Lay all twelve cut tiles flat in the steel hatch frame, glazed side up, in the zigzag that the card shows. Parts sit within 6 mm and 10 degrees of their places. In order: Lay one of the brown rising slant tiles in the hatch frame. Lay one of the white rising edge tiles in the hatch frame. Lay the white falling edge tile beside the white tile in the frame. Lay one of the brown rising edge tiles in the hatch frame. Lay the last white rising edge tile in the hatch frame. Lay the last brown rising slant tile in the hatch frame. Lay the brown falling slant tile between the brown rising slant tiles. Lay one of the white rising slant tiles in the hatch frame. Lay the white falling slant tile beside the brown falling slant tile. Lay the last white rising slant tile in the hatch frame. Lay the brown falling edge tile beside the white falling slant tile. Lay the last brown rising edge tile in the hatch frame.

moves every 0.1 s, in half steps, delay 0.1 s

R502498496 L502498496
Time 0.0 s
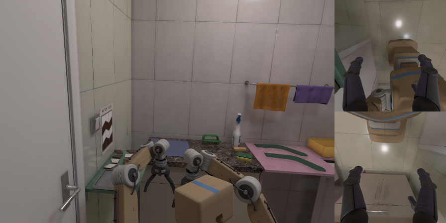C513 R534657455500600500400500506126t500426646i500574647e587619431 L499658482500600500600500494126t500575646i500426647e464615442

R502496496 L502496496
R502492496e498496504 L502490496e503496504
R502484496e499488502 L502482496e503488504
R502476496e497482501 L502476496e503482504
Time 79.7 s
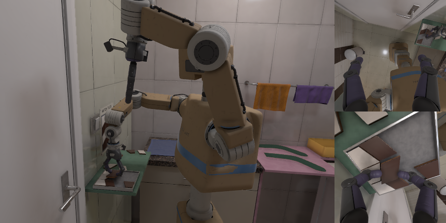C513 R438643492500600499586500448032t500474630i500523631e458550537 L474524401485599497483500599126t500575646i500426647e528490377

hold
hold
R503498504
R504498505
hold
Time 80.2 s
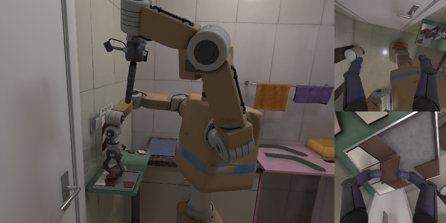C513 R439643492500600499586500448032t500474630i500523631e458550537 L474524401485599498483500599126t500575646i500426647e528490377

hold
R502496501
hold
R502500501
R503506499502498501500
R503510499
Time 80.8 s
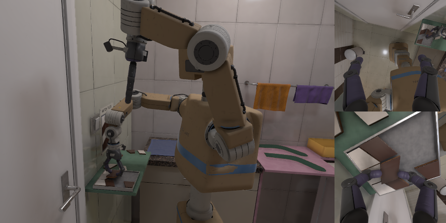C513 R439644492500600500586500449032t500474630i500523631e458550536 L474524401485599498483500599126t500575646i500426647e528490377

R500508500
R499508502
R499506502
R500504500t500502499i500496499
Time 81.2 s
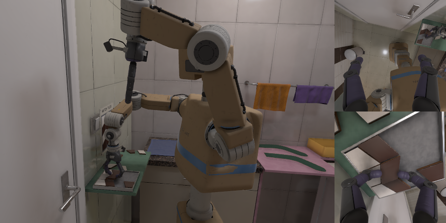C513 R438646492500600500586500449032t500474630i500523631e458552536 L474524401485599498483500599126t500575646i500426647e528490377

R500502500t500499500i500499500
Rt500498500i500502500
Rt500496500i500505500
Rt500497500
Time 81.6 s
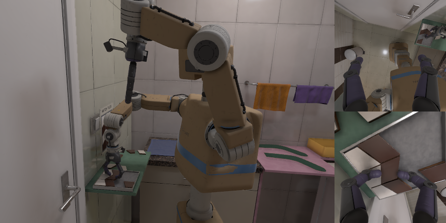C513 R438647492500600500586500449034t500473630i500524631e458552535 L474524401485599498483500599126t500575646i500426647e528490377

Rt500499500
hold
R502494501
R502490501
R504486505500496500500i500501500
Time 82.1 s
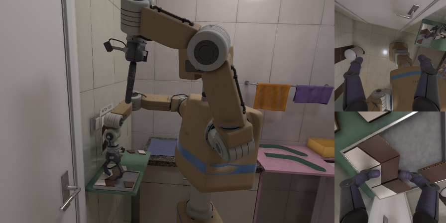C513 R438646492500600500586500449040t500471630i500528631e458552536 L474524401485599498483500599126t500575646i500426647e528490377

R507484513500490500500
R510488537500472500500e504478527
R513492568500446500500e507478554
R519496596500424500500e515480578
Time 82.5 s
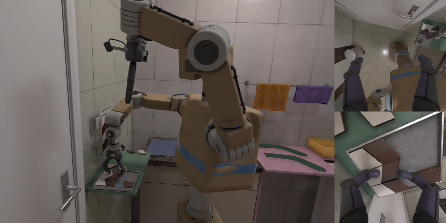C513 R438644496500600500591500458041t500471630i500529631e458549539 L474524401485599498483500599126t500575646i500426647e528490377

R523500614500412500500
R524504608501418498500
R516504579500436500500
R509504546500460500500
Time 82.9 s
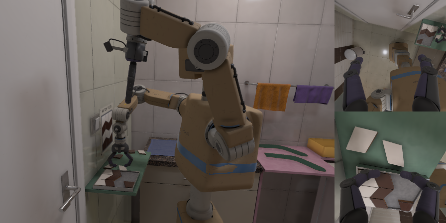C513 R442645517500600500599500515041t500471630i500529631e463545558 L474524401485599497483500599126t500575646i500426647e528489377

R507504520501482498500
hold
R501498498502500501500
hold
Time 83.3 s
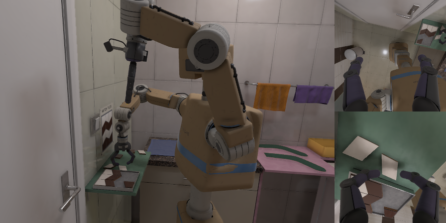C513 R443646524500600500595500532041t500471630i500529631e465546563 L474524401485599497483500599126t500575646i500426647e528489377

hold
hold
hold
R504498497
hold
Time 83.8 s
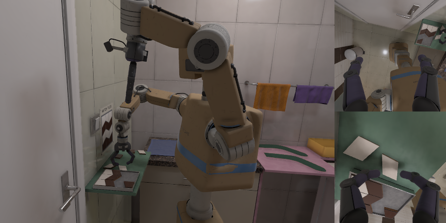C513 R443646524500600500595500532041t500471630i500529631e465546563 L474524401485599497483500599126t500575646i500426647e528489377

R502496496
hold
hold
hold
R504508500
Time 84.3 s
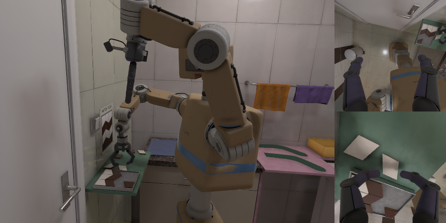C513 R443646523500600500595500532041t500471630i500529631e465546562 L474524401485599497483500599126t500575646i500426647e528489377

R504516500498498499500
R503520499
R502516501t500506500i500495500
R504510500
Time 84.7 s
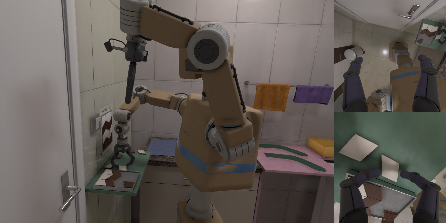C513 R443649523500600500594500533041t500471630i500529631e465548562 L474524401485599497483500599126t500575646i500426647e528489377

R503504499i500495500
Rt500502500i500495500
Rt500499499i500497499
Rt500501498i500494498
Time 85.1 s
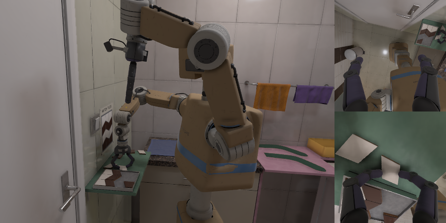C513 R443651523500600500594500533033t500475631i500525631e464549562 L474524401485599497483500599126t500575646i500426647e528489377

Ri500495498
Rt500504498i500495498
R503490499t500505498i500494498
R503480499
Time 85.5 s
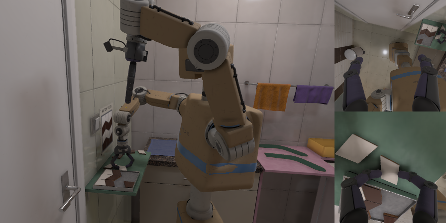C513 R443651523500600500594500533033t500474630i500523630e464549562 L474524401485599497483500599126t500575646i500426647e528489377

R504470497
R505464496
R506468480
R507474461
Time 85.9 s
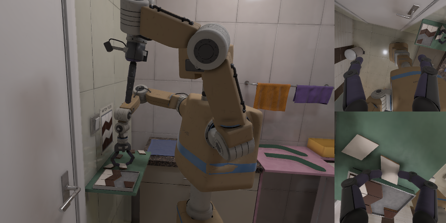C513 R443646523500600499594500533033t500474630i500524631e465546563 L474524401485599497483500599126t500575646i500426647e528489377

R510484431502498501500
R514492403e472496412
R515498388500496500500e473502402
R516498386500496500500e481504397
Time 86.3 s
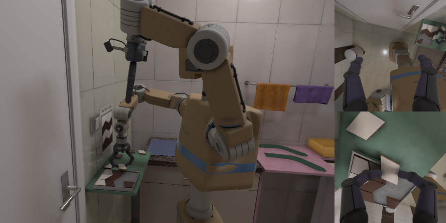C513 R445643509500600500594500534033t500474630i500524631e461544552 L474524401485599497483500599126t500575646i500426647e528489377

R517498389500496500500
R515496397
R511498424499498502500
R509500453
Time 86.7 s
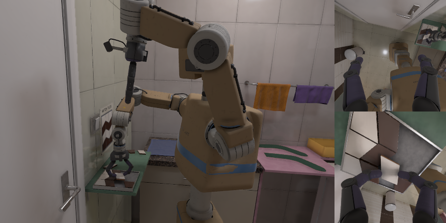C513 R448643483500600501593500537033t500474630i500524631e459546527 L474524401485599497483500599126t500575646i500426647e528489377

R505500478
hold
R502498501
hold
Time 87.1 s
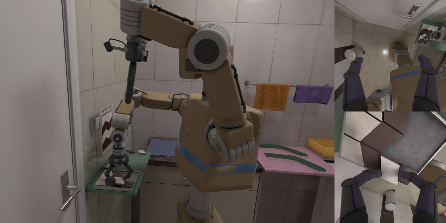C513 R448643478500600501593500537033t500474630i500524631e459546524 L474524401485599498483500599126t500575646i500426647e528489377

hold
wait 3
R503498504
hold
hold
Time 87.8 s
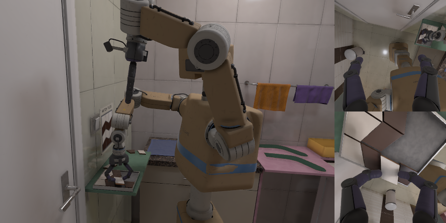C513 R448643479499600500593500537033t500474630i500524631e459546524 L474524401485599498483500599126t500575646i500426647e528489377

hold
R505502503
R505506503499498497500
R505508503
R504508502
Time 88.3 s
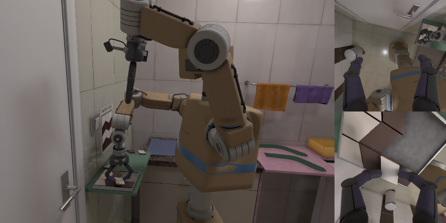C513 R449645479501600500593499538033t500474630i500524631e458547525 L474524401485599498483500599126t500575646i500426647e528489377

R503508499
R502506496t500503499i500495498
R503502499t500501500i500498500
R504500502t500499500i500501500
